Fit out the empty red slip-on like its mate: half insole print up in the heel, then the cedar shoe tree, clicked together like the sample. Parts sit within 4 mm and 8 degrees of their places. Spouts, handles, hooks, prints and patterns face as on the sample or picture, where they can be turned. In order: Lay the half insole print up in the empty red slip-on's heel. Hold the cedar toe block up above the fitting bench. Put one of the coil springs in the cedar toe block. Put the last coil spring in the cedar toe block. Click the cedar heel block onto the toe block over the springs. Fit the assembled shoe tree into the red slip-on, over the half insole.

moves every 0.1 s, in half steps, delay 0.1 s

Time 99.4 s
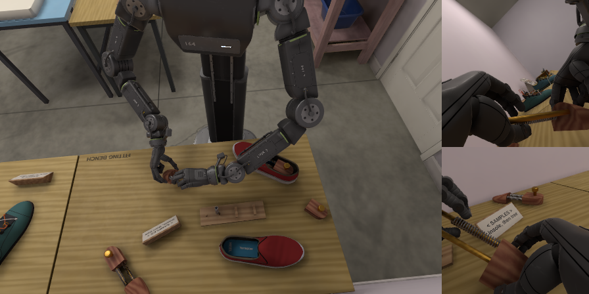C561 R445712341558566452436500423049t512508604i520569606m505570605r491536547l482535543e394664440 L457698329428569493568572510017t513476605i520446605m505446606r492467555l482467550e561656369

L554464499488504492500i500495500
L556474493477508487500
L551488486469510481500
L543502483462512478500
L538510480460512477500
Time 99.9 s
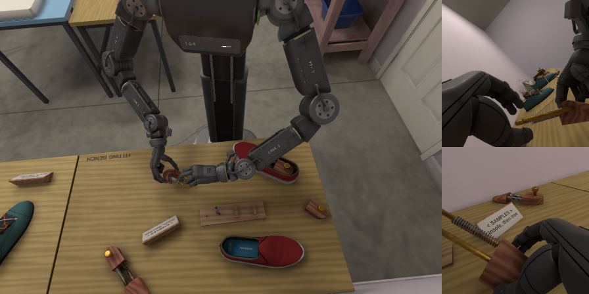C561 R445712341558566452436500423049t512508604i520569606m505570605r491536547l482535543e394664440 L466693328432572489573569501027t513480605i520441605m505441606r491467556l482467550e571650368

L536512479458512476500
L536514479459512474500
L536514479459512474500
L536514479459512474500
L536514479459512474500
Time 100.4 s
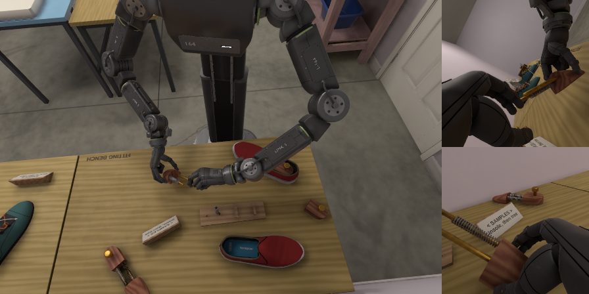C561 R445712341558566452436500423049t512508604i520569606m505570605r491536547l482535543e394664440 L474695323443577473582553477027t513480605i520441605m505441606r491467556l482467550e574644364

L538516480459512474500
L539516478459514474500
L539518478458514476500
L542518476458512476500
L544520477460512477500
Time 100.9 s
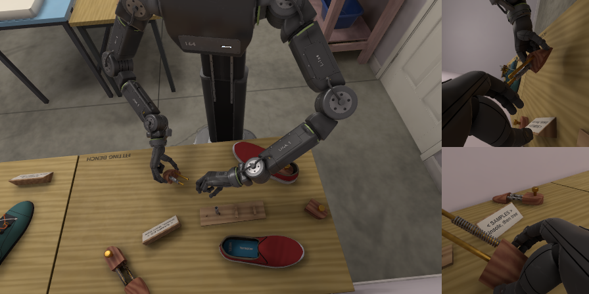C561 R445712341558566452436500423049t512508604i520569606m505570605r491536547l482535543e394664440 L481699318453576456586529458027t513480605i520441605m505441606r491467556l482467550e577638362

L542522476463510476500
L539524478466510478500
L530526483475508484500
L520528490483506490500
L512522497490502493500
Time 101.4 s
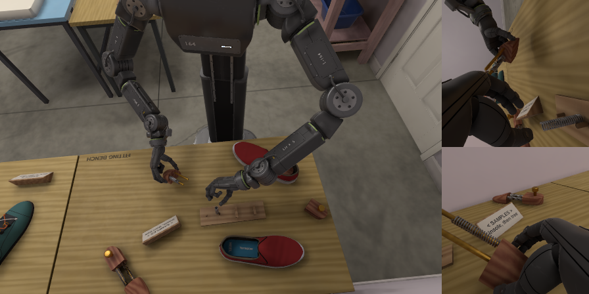C561 R445712341558566452436500423049t512508604i520569606m505570605r491536547l482535543e394664440 L489703312460570441585505448027t513480605i520441605m505441606r491467556l482467550e579635362

hold
hold
hold
hold
L497510496
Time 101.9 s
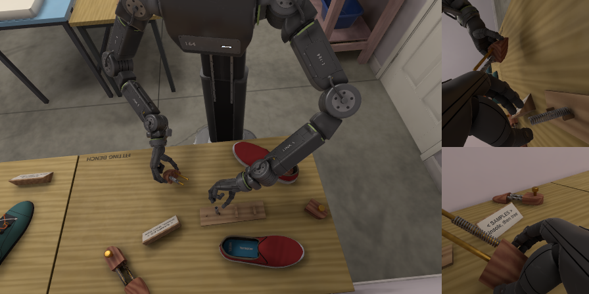C561 R445712341558566452436500423049t512508604i520569606m505570605r491536547l482535543e394664440 L491706312462568438585500447027t513480605i520441605m505441606r491467556l482467550e578636362

L494522493
L493532492
L493536492
L494534493
L494532493
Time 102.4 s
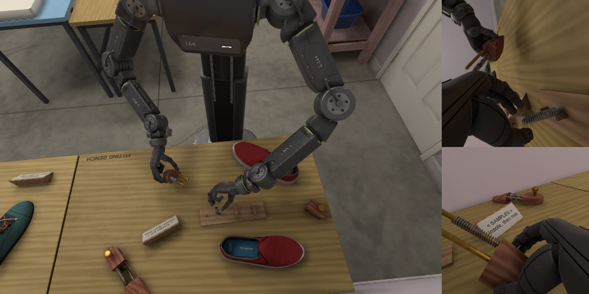C561 R445712341558566452436500423049t512508604i520569606m505570605r491536547l482535543e394664440 L490710310461568438585500447027t513480605i520441605m505441606r491467556l482467550e576640363

hold
L498512499
hold
Lt500496500i500503500m500504500
Lt500493500i500505500m500506500
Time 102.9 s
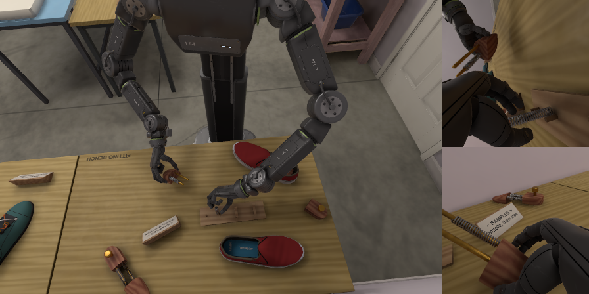C561 R445712341558566452436500423049t512508604i520569606m505570605r491536547l482535543e394664440 L489715309461568438585500447027t513480605i520441605m505441606r491467556l482467550e573644364

Li500505500m500506500
Lt500495500i500506500m500506500
Lt500495500i500506500m500506500
Lt500495500i500506500m500506500
Lt500495500i500506500m500506500
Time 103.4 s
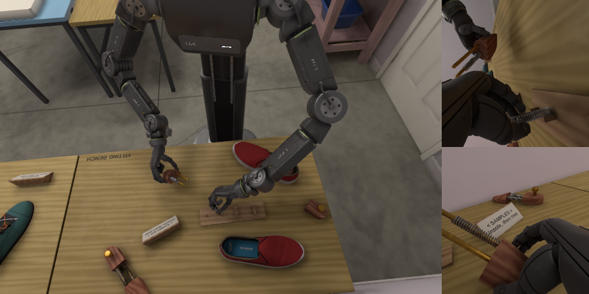C561 R445712341558566452436500423049t512508604i520569606m505570605r491536547l482535543e394664440 L489715309462568438585500447010t513472605i520449606m505450606r491467556l482467550e573644364

Lt500498500i500504500m500502499
Lt500493498i499502499m499504498r500500499l500500499
Lt501489496i499503498m499505497r500500497l500500498
Ll501500498
Rt501522496m500490498 Lt500489497i499506498m500507497r500500497l501500498
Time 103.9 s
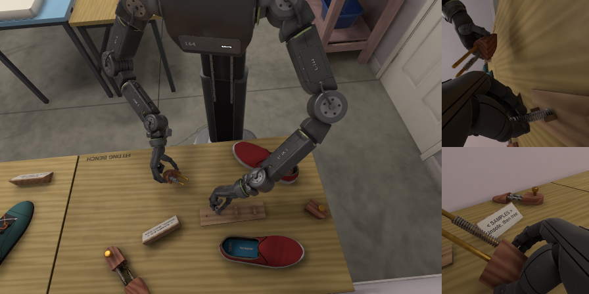C561 R445712341558566452436500423049t512508604i520569606m505570605r491536547l482535543e394664440 L489715309462568438585500447006t513471605i520452606m505452606r491467554l482467549e573644364

Lt500490497l501500498
hold
Lr500500498l500500498
hold
hold
L499482502
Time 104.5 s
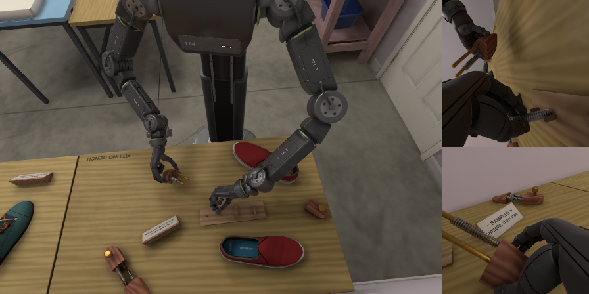C561 R445712341558566452436500423049t512508604i520569606m506570605r491536547l482535543e394664440 L489715309462568438585500447006t513471605i520452606m505453606r492467550l482467546e573644364

L499466502r500499499l500499499
L498442504505500504500
L497430505512498508500
L495430506522494515500
L491440509530490521500m500506498r500499499l500499499
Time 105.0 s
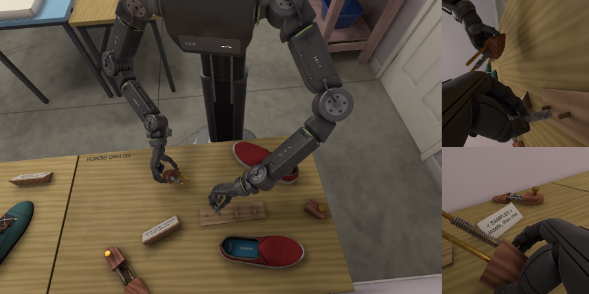C561 R445712341558566452436500423049t512508604i520569606m506570605r491536547l482535543e394664440 L489708309461569439585502447005t513471605i520452606m505453606r492466549l482466545e575639362

L489450510537488524500
L489458510540488528500
L489460510540488528500
L490464511540488528500
Rt503523497 L490464511538488527500
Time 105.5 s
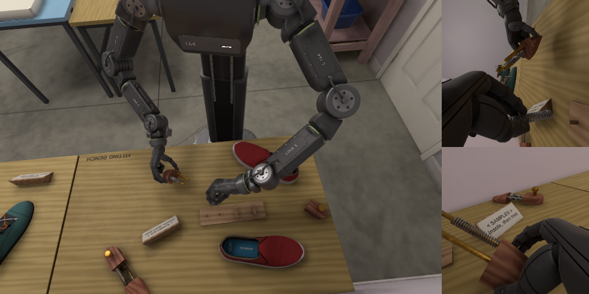C561 R445712341558566452436500423049t512508604i520569606m506570605r491536547l482535543e394664440 L487698311454575453586527457006t513471605i520452606m506452607r492465548l481465544e578638362

L490464511541488526500
L489464510541488526500
L489462510541488526500
L488462512538488527500
L488462512538488527500
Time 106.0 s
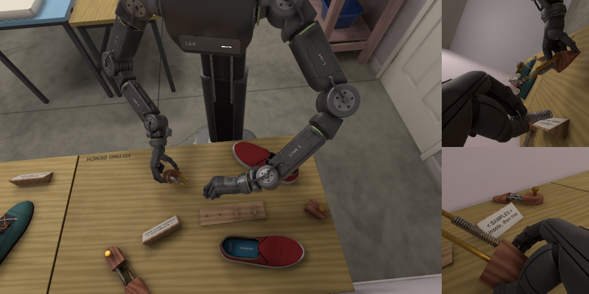C561 R445712341558566452436500423049t512508604i520569606m506570605r491536547l482535543e394664440 L484691313444577470582551475006t513471605i520452606m506452607r492465548l481465544e579639364

L487460514538488527500
L486462516538488527500
L482470520537488524500
L476484524534488522500
L473500525524492516500
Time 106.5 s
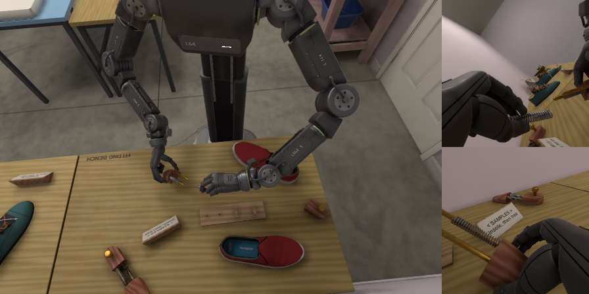C561 R445712341558566452436500423049t512508604i520569606m506570605r491536547l482535543e394664440 L481684316432572484573568498006t513471605i520452606m506452607r492465548l481465544e579642366

L474512523515496511500
L481512517506498505500
hold
hold
hold
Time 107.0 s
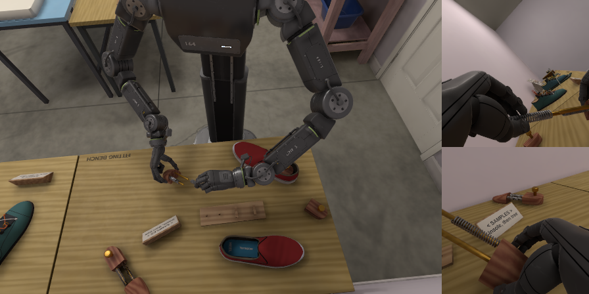C561 R445712341558566452436500423049t512508604i520569606m506570605r491536547l482535543e394664440 L477685320427568490568573508006t513471605i520452606m506452607r492465548l481465544e578646368

hold
L498500504
L496502505
L492504507498502499500i499504499m499507497r500499500
L491506509
L489506508
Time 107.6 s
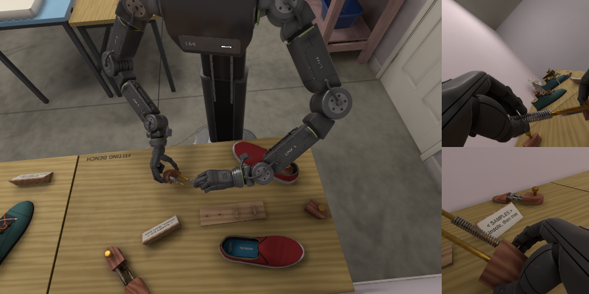C561 R445712341558566452436500423049t512508604i520569606m506570605r491536547l482535543e394664440 L476685321428568490568573508006t513471605i520452606m506452607r492465548l481465544e577646368

L491506509
L491506509
L491506509
L491506509
L491506509
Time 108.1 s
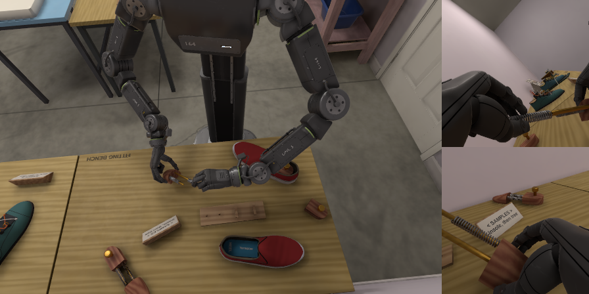C561 R445712341558566452436500423049t512508604i520569606m506570605r491536547l482535543e394664440 L474687322428568490568573507006t513471605i520452606m506453606r492464548l481465544e576647368

L494504508
hold
hold
hold
L491506509
L483514517
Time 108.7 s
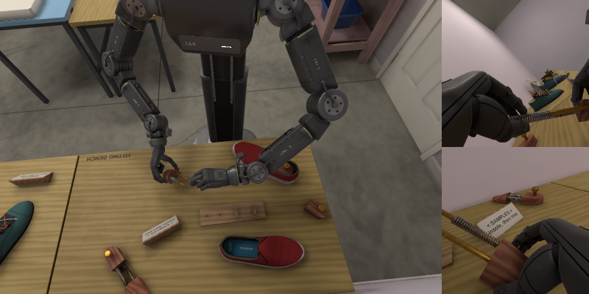C561 R445712341558566452436500423049t512508604i520569606m506570605r491536547l482535543e394664440 L473688323428568490568573507006t513471605i520452606m506453606r492464548l481465544e575648369

L476520524
L469524528
L469526529
L466528530
L466526530
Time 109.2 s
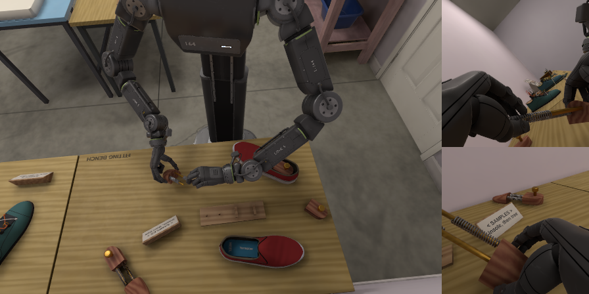C561 R445712341558566452436500423049t512508604i520569606m506570605r491536547l482535543e394664440 L468692327428568490568573507006t513471605i520452606m506453606r492464548l481465544e572651370

L466526530
L469524528
L474520523t500492498i500504499m499505497
L483514517t500497499i500501499m500502499
Lt500501500i500499500m500499500
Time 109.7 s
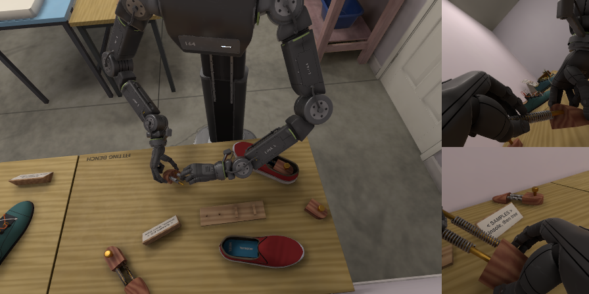C561 R445712341558566452436500423049t512508604i520569606m506570605r491536547l482535543e394664440 L462697332428568490568573507006t513471605i520452606m505453606r492464548l481465544e567656372

Lt500501500i499498500m500499500
Lt500501500i499498500m500498500
Lt500502500i500497500m500498500
Lt500505500i500494500m500493500r500500501l500500501
Lt500504499i500496500m500495499r500500503l500501503
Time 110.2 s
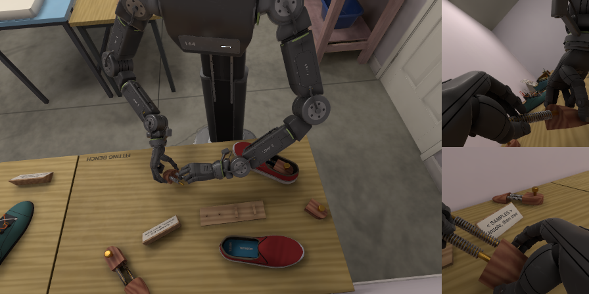C561 R445712341558566452436500423049t512508604i520569606m506570605r491536547l482535543e394664440 L461698333428568490568573507011t513473605i520450606m505450606r492464548l481465544e567657373

Lt500501499
Lm500500499r500501504l501501504
Lr500502503l501501503
Lr500501503
Ll500500501
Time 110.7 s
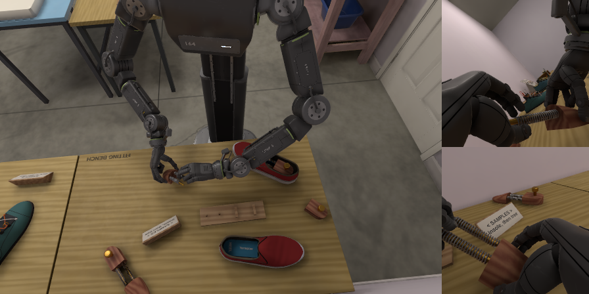C561 R445712341558566452436500423049t512508604i520569606m506570605r491536547l482535543e394664440 L461698333428568490568573507018t513476604i520446606m505446605r492466553l482467548e567657373

Lr500500502l500500501
hold
hold
L512488503
L527476504t500503500i500497499m500497500
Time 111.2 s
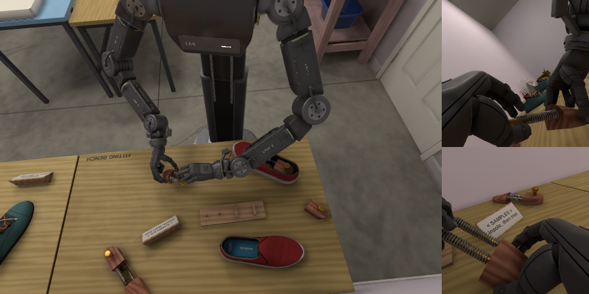C561 R445712341558566452436500423049t512508604i520569606m506570605r491536547l482535543e394664440 L461698333428568490568573507017t513476604i520446606m505446605r492466556l482467550e567657373

L556466502504496497500t500508500i500492499m500491500
R501496503 L582466499507494494500t500513500i500487500m500486500
R501486503 L606478490512488488500t500517500i500484500m500484500
R504474502498502499500 L624494481517484483500t500514500i500487500m500488500
R510468494494506504500 L633506476520480481500m500493500
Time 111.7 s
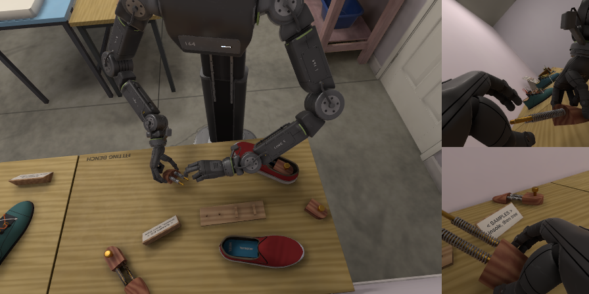C561 R445712341558566452436500423049t512508604i520569606m506570605r491536547l482535543e393664440 L472693332430571490570571512044t513488604i520432605m505432605r492466556l482467550e577651373

R520470485488510507500 L635514471523478480500
R532486475481516513500 L636516469524478478500
R539500468476522518500 L636520469524478476500
R544514463473524520500 L639520468524478476500
R549520461470526521500e624550490 L639520468524476476500
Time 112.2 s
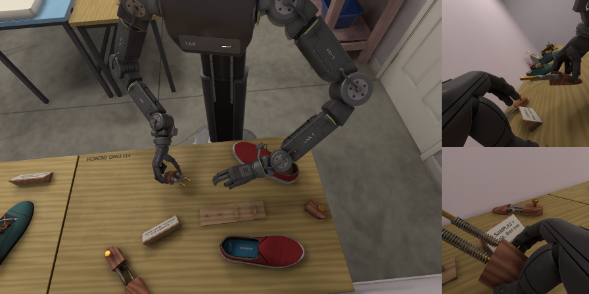C561 R448708337551564443431490428049t512508604i520569606m506570605r491536547l482535543e401669441 L498696327442581492576557531059t513497604i520425605m506425605r492466556l482467550e593639376

R547524462473524520500 L637520467524476476500
R545528466476520518500 L636520469524478476500
R534530474483514512500 L634520468524478478500
R522530486488508507500 L636518469524478478500
R511522496 L634518468522478477500
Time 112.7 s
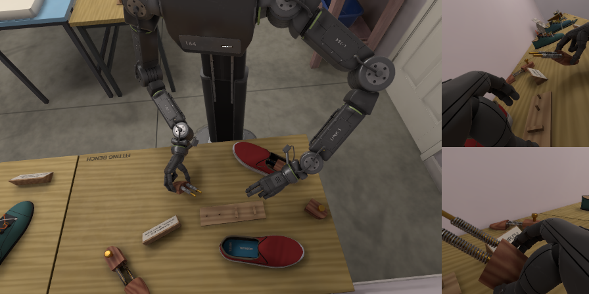C561 R456713329533559426424470442049t512508604i520569606m506570605r491536547l482535543e422676437 L526700320456590498577538551059t513497604i520425605m506425605r492466556l482467550e601627378

L634518468522480477500
R499504502 L636520469521480479500
L636520469521480479500
L636522469520482481500
L634522468518482480500
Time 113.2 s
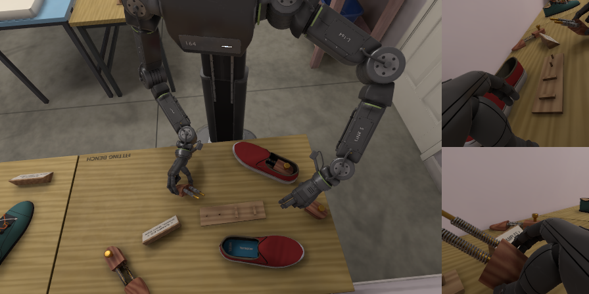C561 R458716328531557424424467445049t512508604i520569606m506570605r491536547l482535543e425677436 L553705314469595507572519566059t513497604i520425605m506425605r492466556l482467550e603621378

L625524470517484482500
L609524474515486483500
L585524480510488487500
L557524487507492490500
L531518495
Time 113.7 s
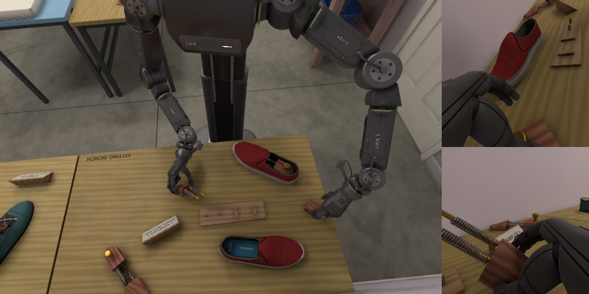C561 R458716328531557424424467444049t512508604i520569606m506570605r491536547l482535543e425677436 L578710308478596516566503575059t513497604i520425605m506425605r492466556l482467550e600622374

hold
hold
hold
hold
hold
